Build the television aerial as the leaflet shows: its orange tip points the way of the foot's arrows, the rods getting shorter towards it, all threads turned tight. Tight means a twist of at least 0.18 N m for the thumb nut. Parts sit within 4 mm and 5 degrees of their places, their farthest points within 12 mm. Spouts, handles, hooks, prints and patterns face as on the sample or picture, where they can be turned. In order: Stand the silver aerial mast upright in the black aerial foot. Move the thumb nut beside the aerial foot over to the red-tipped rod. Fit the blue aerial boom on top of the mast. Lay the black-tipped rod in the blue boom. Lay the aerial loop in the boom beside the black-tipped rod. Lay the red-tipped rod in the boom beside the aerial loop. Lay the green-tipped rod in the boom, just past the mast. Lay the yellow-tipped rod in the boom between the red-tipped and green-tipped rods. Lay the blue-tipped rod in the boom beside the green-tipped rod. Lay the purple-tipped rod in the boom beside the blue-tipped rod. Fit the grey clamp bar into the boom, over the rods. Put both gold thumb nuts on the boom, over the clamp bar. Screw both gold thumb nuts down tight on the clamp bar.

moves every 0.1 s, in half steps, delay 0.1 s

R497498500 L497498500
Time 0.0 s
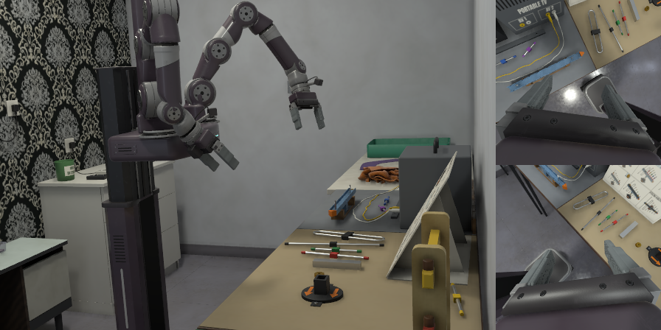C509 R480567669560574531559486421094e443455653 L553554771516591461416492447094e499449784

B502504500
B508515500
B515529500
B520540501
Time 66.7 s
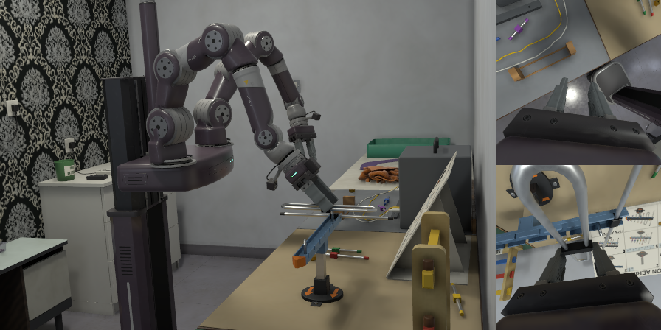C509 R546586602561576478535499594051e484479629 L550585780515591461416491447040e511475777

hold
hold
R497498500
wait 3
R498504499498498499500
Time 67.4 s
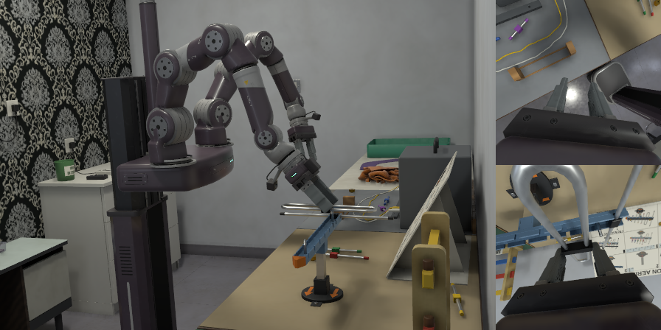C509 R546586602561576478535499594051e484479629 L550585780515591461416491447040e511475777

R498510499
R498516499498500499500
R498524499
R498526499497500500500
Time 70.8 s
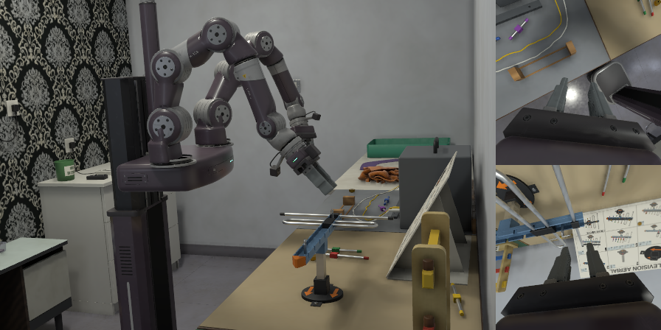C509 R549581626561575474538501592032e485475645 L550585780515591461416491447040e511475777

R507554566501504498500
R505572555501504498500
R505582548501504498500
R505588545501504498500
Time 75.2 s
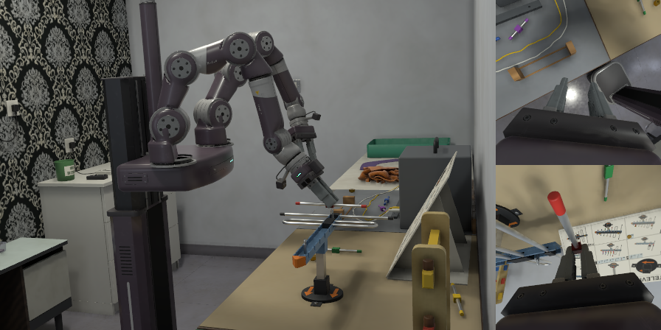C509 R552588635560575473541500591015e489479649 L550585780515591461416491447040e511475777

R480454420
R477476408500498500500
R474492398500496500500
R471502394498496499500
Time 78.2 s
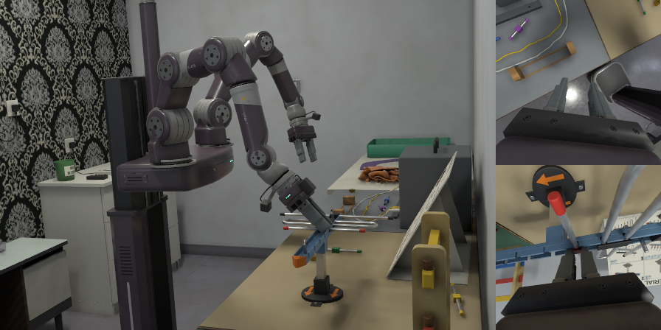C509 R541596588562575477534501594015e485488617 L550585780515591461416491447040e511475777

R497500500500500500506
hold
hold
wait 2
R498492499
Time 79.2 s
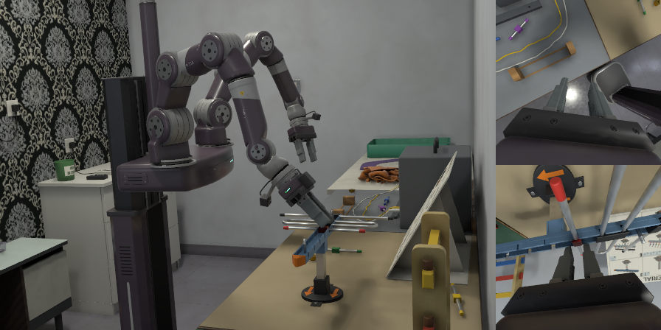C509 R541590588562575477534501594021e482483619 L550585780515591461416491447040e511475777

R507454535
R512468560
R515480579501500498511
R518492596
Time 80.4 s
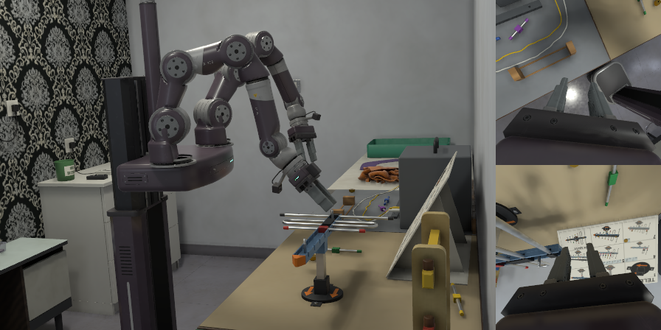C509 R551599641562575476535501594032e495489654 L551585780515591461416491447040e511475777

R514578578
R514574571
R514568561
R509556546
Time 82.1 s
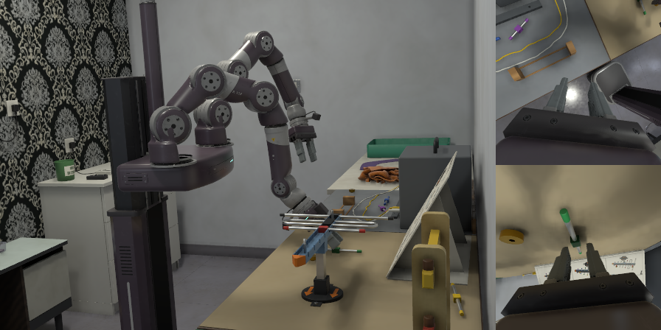C509 R558630660562575477535500594032e508520669 L551585780515591461416491447040e511475777

R501508498
R498502499
hold
R498500499500500500468
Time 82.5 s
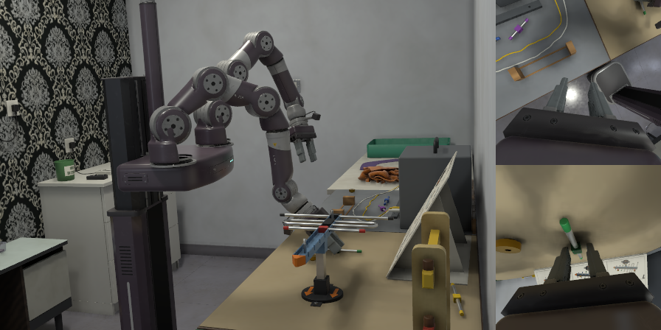C509 R558632660562575477535499594032e508521669 L550585780515591461416491447040e511475777

hold
hold
hold
hold
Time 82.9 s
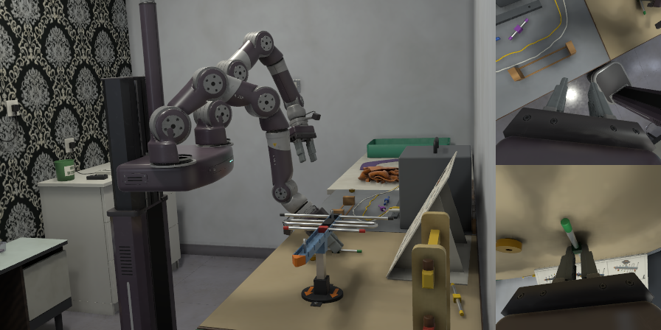C509 R558632660562575477535500594015e508521669 L550585780515591461416491447040e511475777

hold
hold
R498492499
R498482499
R498466496
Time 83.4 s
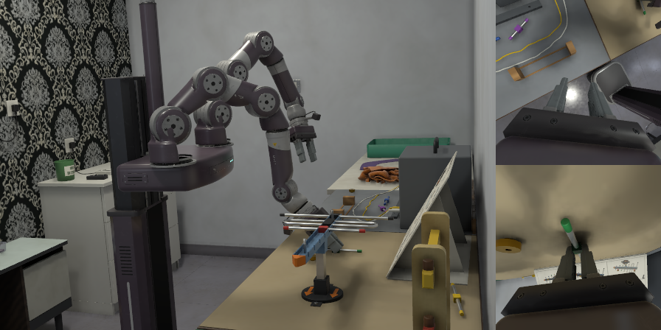C509 R558631660562575477535500594015e508520669 L551585780515591461416491447040e511475777

R496450492
R492436480
R488424465
R485418448
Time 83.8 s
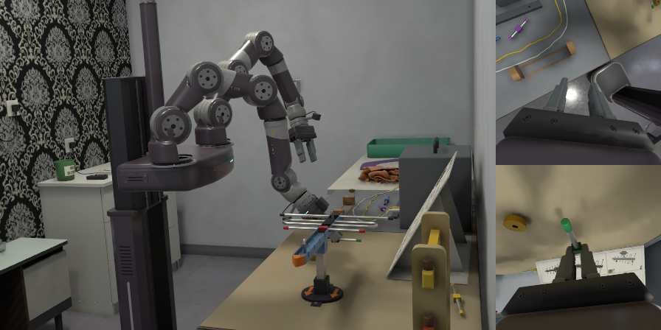C509 R557620657562575478534499594015e505507665 L550585780515591461416491447040e511475777

R482414439
R479414432
R479412429497500500500
R477412428
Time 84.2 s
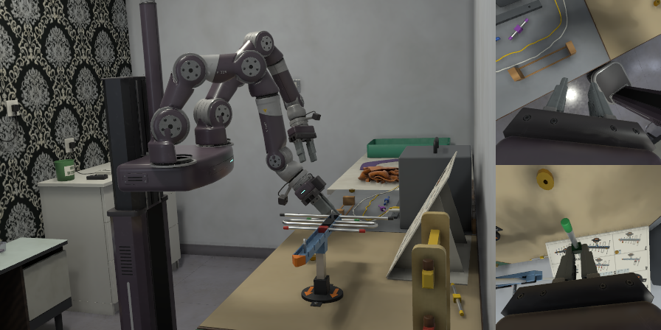C509 R554601644562575478534499594015e496490654 L551585780515591461416491447040e511475777

R478414426
R476426422
R475442417
R474466408
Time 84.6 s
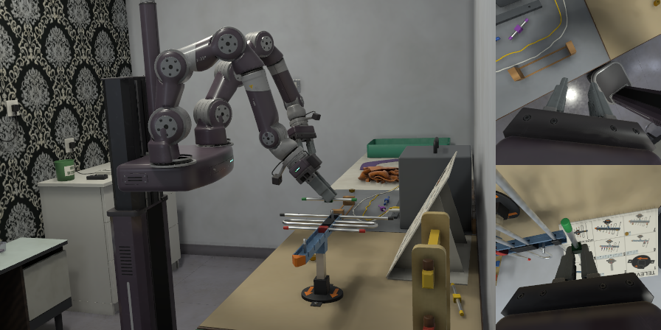C509 R549585629562575478534500594015e484477644 L550585780515591461416491447040e511475777

R471488402
R469504395
R467514391499502502500
R465516390
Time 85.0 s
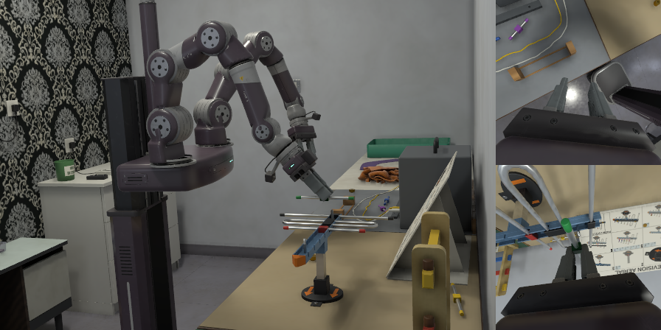C509 R544583608562575478534500594015e480478632 L551585780515591461416491447040e511475777

R465512390
R465508390
R467504391
R468504397
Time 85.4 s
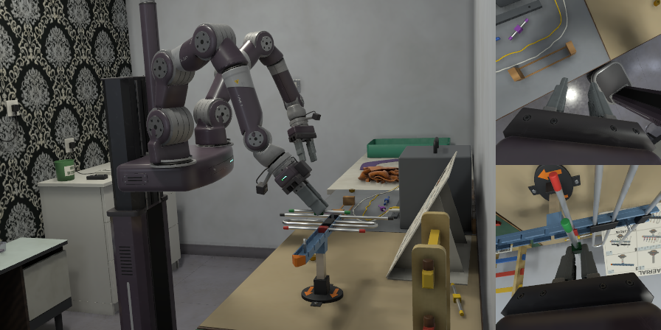C509 R538586584562575477534500594015e478481617 L551585780515591461416491447040e511475777

R471506406
R476508430
R485510452
R491508474
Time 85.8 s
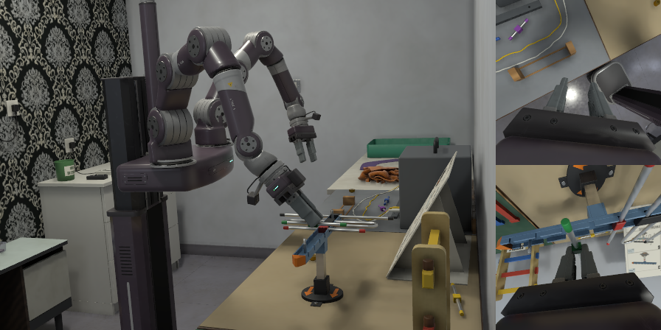C509 R533587567562575477535500594015e476484606 L550585779515591461416491447040e511475777

R497506490
R498502499
hold
hold
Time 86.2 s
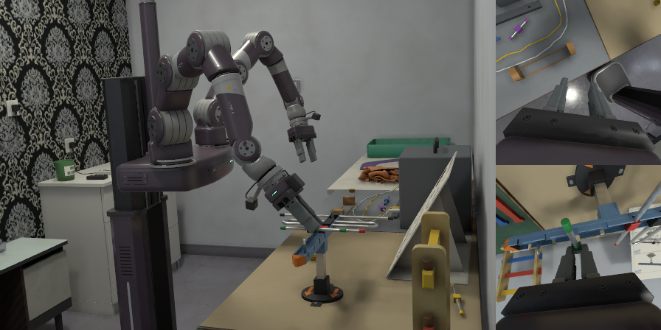C509 R532589565562575476535501594015e476485605 L550585779515591461416491447040e511475777

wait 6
R499502502
R499506502
R499510502498498499500
R500512500
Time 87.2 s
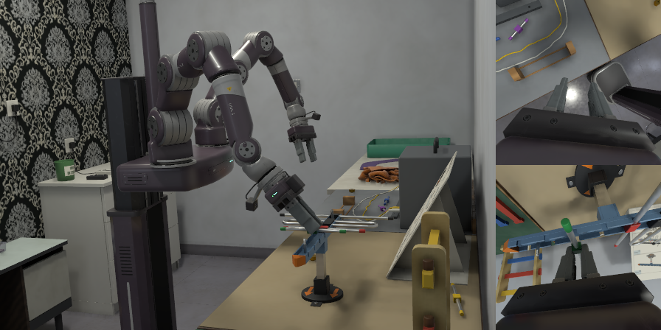C509 R532590565562575476535501594015e477486605 L550585779515591461416491447040e511475777

R498514499498500499500
R497516500
R497514500
R498512499
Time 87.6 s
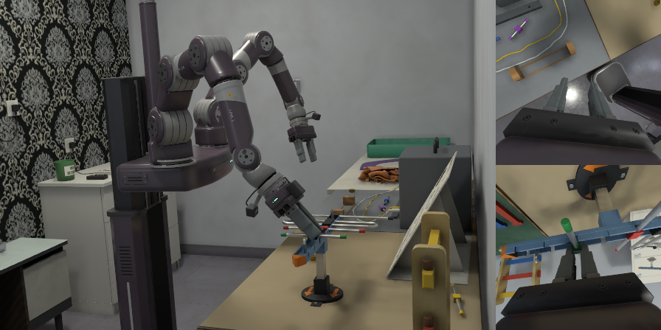C509 R532593565562575476534502594015e477489604 L550585779515591461416491447040e511475777

R498508499
R497504500
R499502502
hold
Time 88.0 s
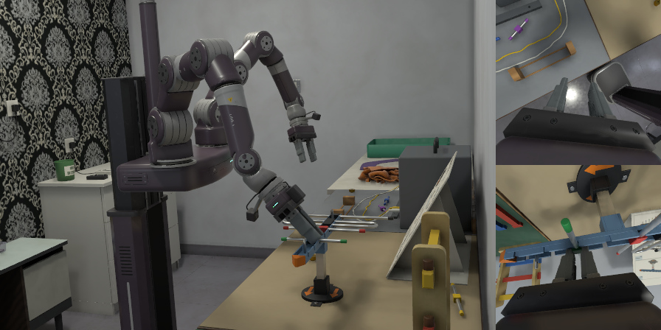C509 R532595565562575476534502594015e478490603 L550585779515591461416491447040e511475777

hold
hold
R497498500498500499510
R497498500498500499506
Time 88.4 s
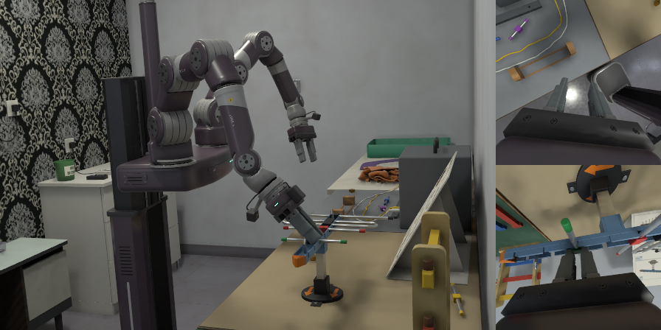C509 R533595565562574476534502594025e478490603 L550585779515591461416491447040e511475777

R497498500500500500500
hold
hold
hold
R500492500
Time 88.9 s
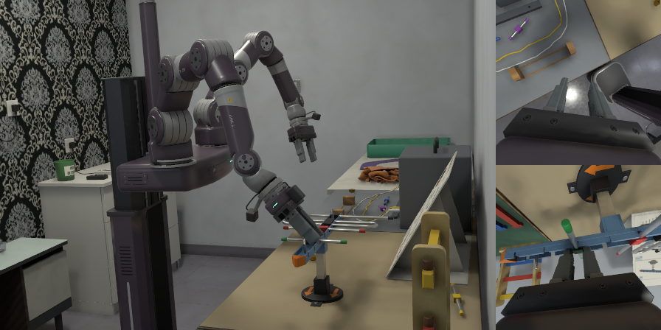C509 R532595565562575476534502594021e478490603 L550585779515591461416491447040e511475777

R500482500
R497468500
R497458500
R497452500
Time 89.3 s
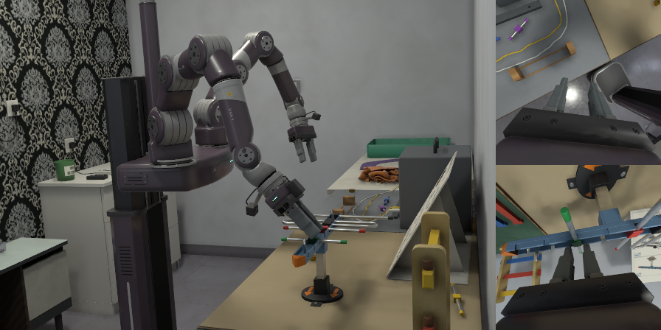C509 R532589565562574475534502594021e476485606 L550585779515591461416491447040e511475777

R499454502
R499464502
R497476500
R498488499
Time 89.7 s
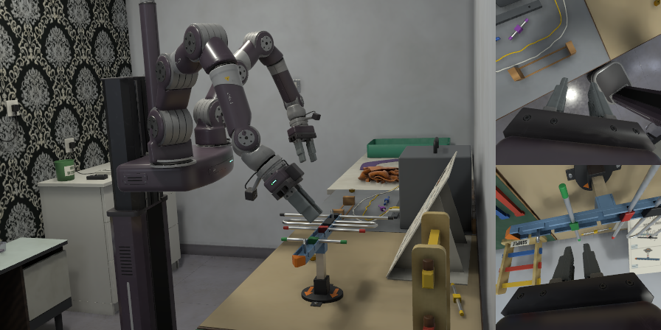C509 R532582565562574475535502594021e474480608 L550585780515591461416491447040e511475777

hold
hold
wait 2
B505497500
B515491500
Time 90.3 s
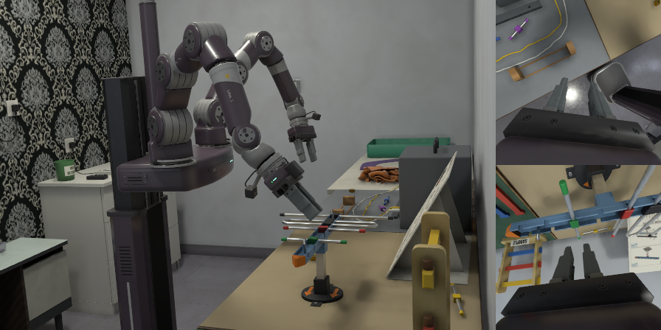C509 R533581565562574475534502594021e475480608 L551585779515591461416491447040e511475776

B526484500
B535478500
B543473500
B549469500
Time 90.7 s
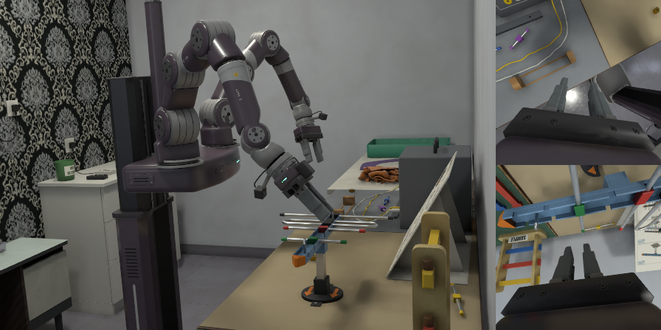C509 R542581555562574475535502594021e486480595 L560585769515591461416491447040e523475764

B553467501
B554466501
B553466500
B550468500
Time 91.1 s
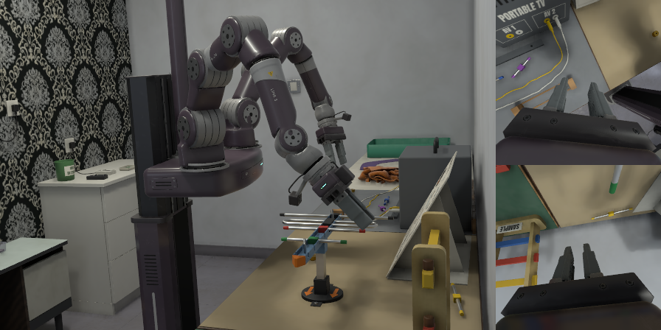C509 R561581535562574476534502594021e505480576 L579585749515591461416491447040e541475744

B545472500
B538477500
B529482500
B518488500
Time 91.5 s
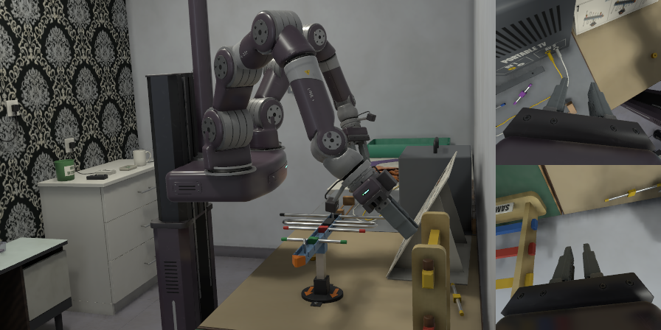C509 R576582518562575476534502594021e518479561 L594585733515591461416491447040e554475730

B508495500
hold
hold
hold
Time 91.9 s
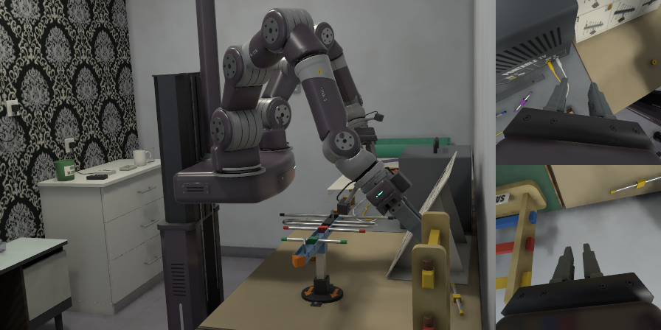C509 R578581516562574476534502594021e520479559 L596585730515591461416492447040e556475728

hold
hold
hold
hold
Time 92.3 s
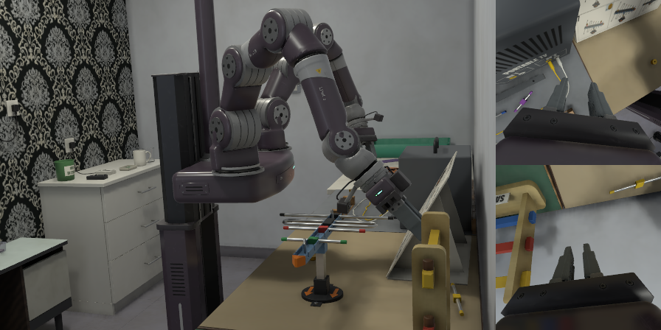C509 R579582516562575476534502594021e520480559 L596585730515591461416491447040e556475728

hold
hold
R502502504499496502504
R504506508500490503500
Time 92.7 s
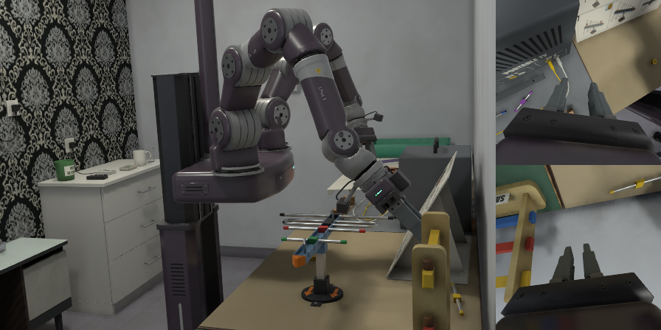C509 R579581516562574476534502594022e520480559 L596585731515591461416491447040e556475728

R507512515499484504500
R511518522498478506500
R517522529499470509500
R519526533499466512500
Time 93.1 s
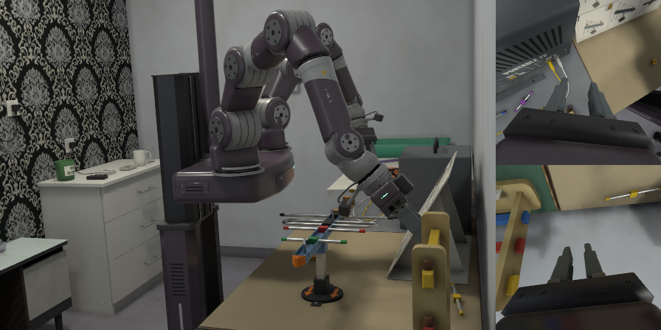C509 R581585520562577484520504598025e523482557 L596585731515591461416491447040e556475728

R519528533498464510500
R517528534499462509500
R517526534500462507500
R517526534498464506500
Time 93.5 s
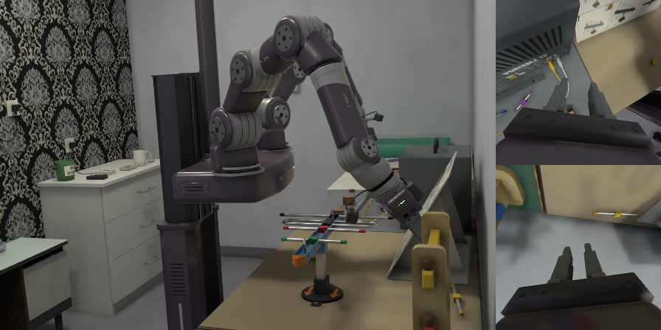C509 R586591527558582499492506600025e529486555 L596585731515591461416491447040e556475728

R517526534499464504500
R519526535500462503500
R517528534500462503500
R519526533502462501500
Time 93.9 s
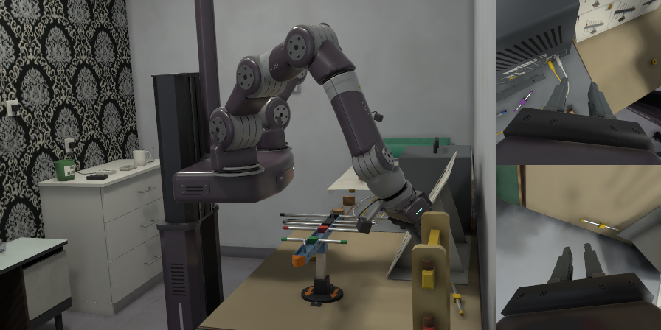C509 R590597535553584515465506593025e534492553 L596585731515591461416491447040e556475728

R519524533503462500500
R516524533501462498500
R516524533502464497500
R517526534502464497500
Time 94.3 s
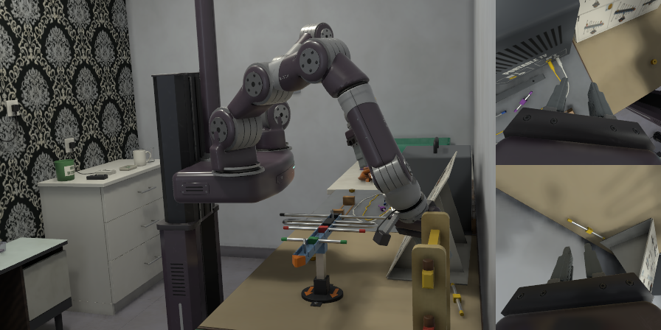C509 R594603542546583530439505579025e539499552 L596585731515591461416491447040e556475728

R519526533503462495500
R519524533503462495500
R517524531505464493500
R517524531504464491500
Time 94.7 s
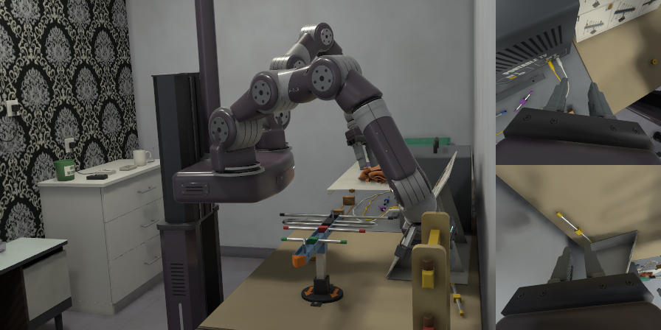C509 R598609549538581544420505559025e545509551 L596585731515591461416491447040e556475728

R516524533505464489500
R517524531507466490500
R517524529507468490500
R513526526506472492500
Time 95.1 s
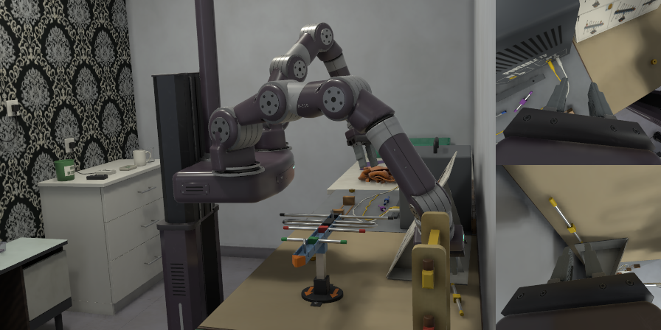C509 R603615556530577557407509536025e550521552 L596585731515591461416491447040e556475728

R511524520505480493500
R507520515503488495500
R503514510501494496500
R502508504
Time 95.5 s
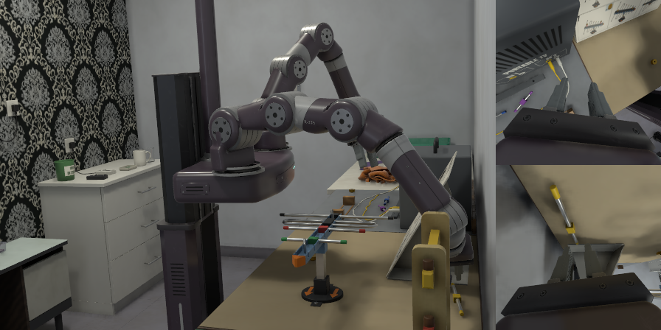C509 R605620560524574563403512523025e552529553 L596585731515591461416491447040e556475728

hold
R498500499
hold
hold
hold
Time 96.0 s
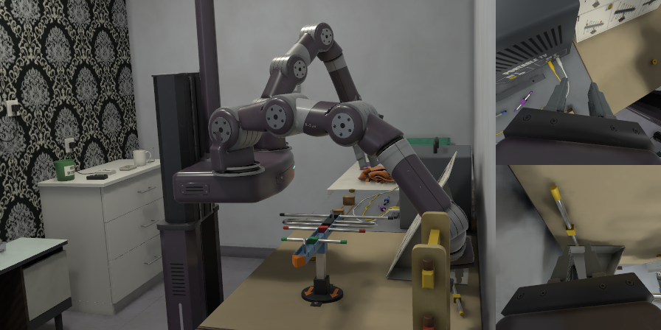C509 R605621561525574563403513523025e552529553 L596585731515591461416491447040e556475728

R504504501
R509514501
R512526504
R514534505499502502500
R511534505
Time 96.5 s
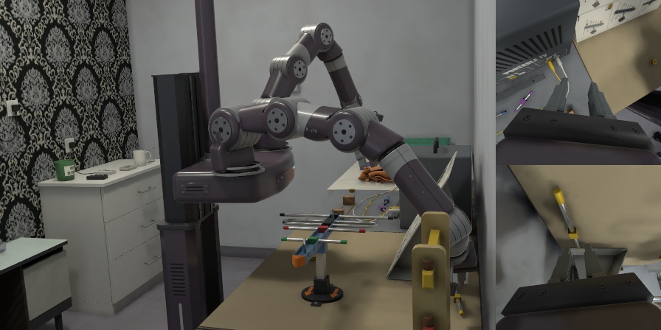C509 R607625561524574563403512523025e553537554 L596585731515591461416491447040e556475728

R507528505
R502520504
R500510503
hold
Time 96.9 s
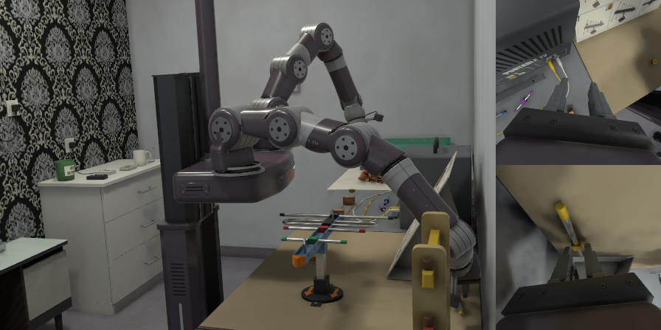C509 R609631562524574563403512523025e553542555 L596585731515591461416491447040e556475728

hold
R498498499498500499475
hold
hold
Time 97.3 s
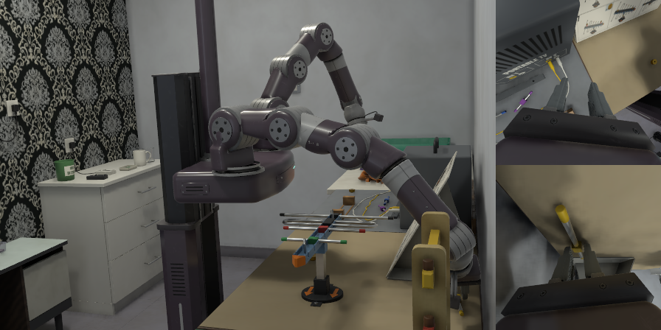C509 R609631562525575562404512523015e553542555 L596585731515591461416491447040e556475728

hold
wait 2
R497492500
R497482500
R497468500
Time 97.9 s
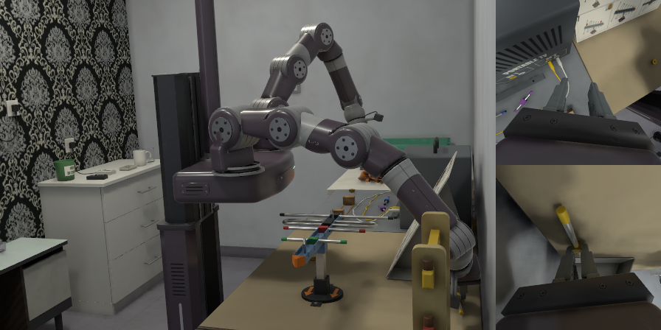C509 R609630562525575562404512523015e553540555 L596585731515591461416491447040e556475728

R493456503
R483442507
R470432511
R457424516
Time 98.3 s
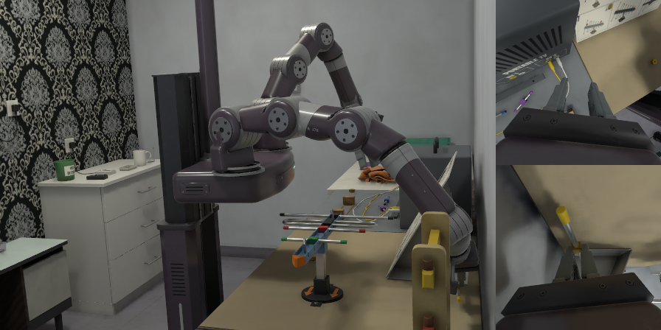C509 R607620563525575561404513524015e552525555 L596585731515591461416491447040e556475728

R446420521
R440416523
R434416524
R433418526
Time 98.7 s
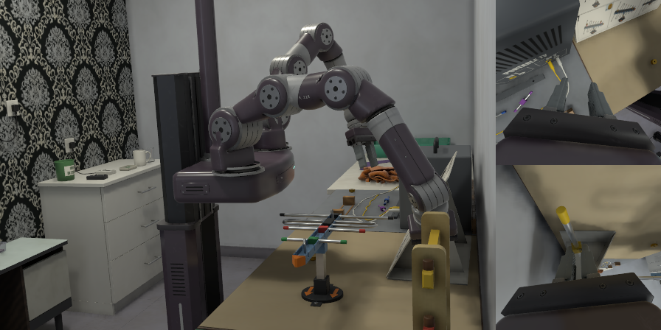C509 R596603567526575561404513524015e546502557 L596585731515591461416491447040e556475728

R436420526
R443428521
R451440517
R465458512
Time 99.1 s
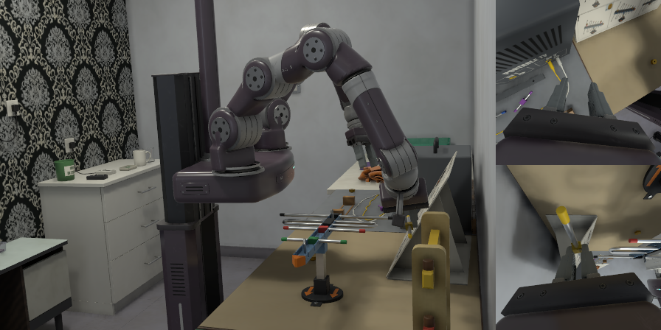C509 R583588572525575561404513524015e537486561 L596585731515591461416491447040e556475728

R477474508
R488486504
hold
hold
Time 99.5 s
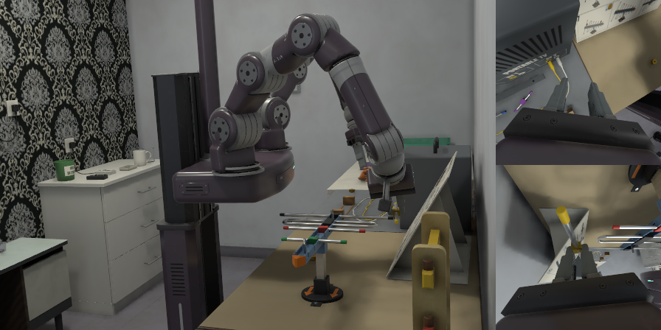C509 R579583573524575562404512523015e534483562 L596585731515591461416491447040e556475728

hold
hold
hold
R498498499
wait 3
B501505500
B501515500
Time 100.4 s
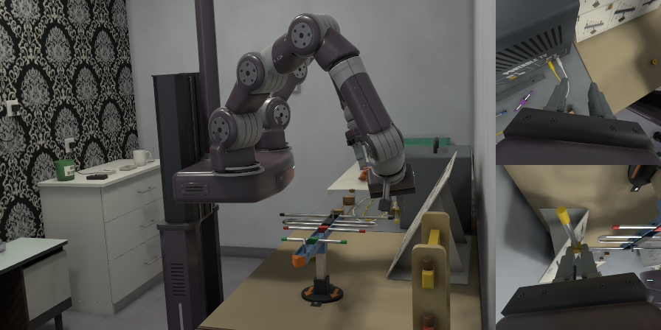C509 R579583573524575562404512523015e535483563 L596585731515591461416492447040e557475729

B502526499
B504536499
B505545499
B505553499
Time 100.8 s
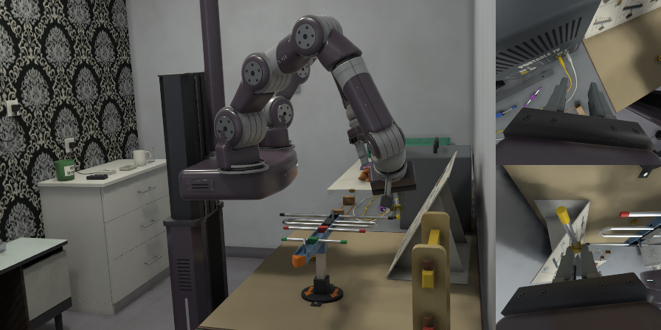C509 R584583587525575562404512524015e540483577 L602585745515591461416492447040e562476742

B506559499
B506563499
B506565499
B507567499
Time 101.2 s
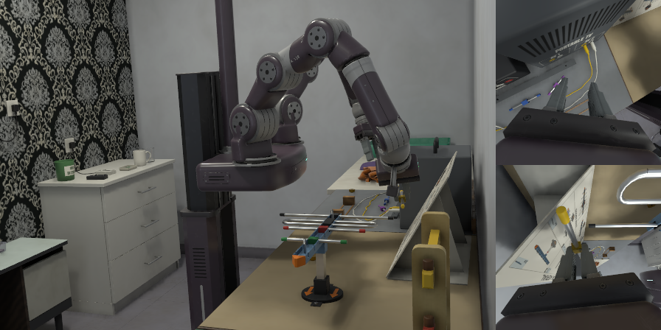C509 R593583612525575562404512524015e549483602 L611585769515591461416491447040e572475767

B507566499
B506563499
B506559499
B505553499
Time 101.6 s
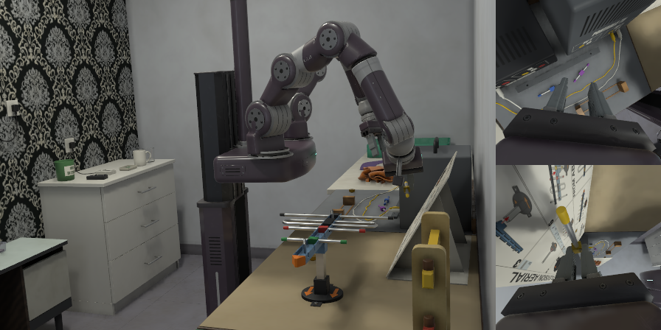C509 R603583638525575561404512524015e559483627 L622585796515591461415491447040e582475793

B504546499
B504537500
B503527500
B502516500
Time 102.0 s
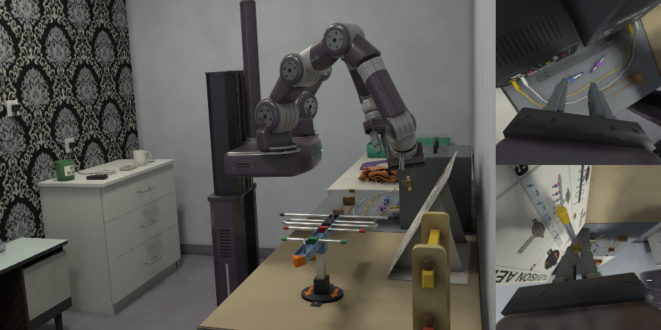C509 R609583654525575561404512524015e564483643 L628585811515591461415491448040e588475808

hold
hold
hold
hold
